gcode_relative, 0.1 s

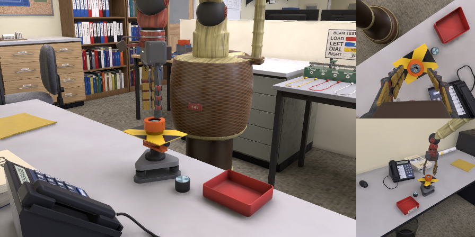R 658 62 203, 0 0 -100, 73 68 0, 70. Camera 1400 479 441, -86 -40 -30, -42 91 0

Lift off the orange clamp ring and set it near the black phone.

G4 P0
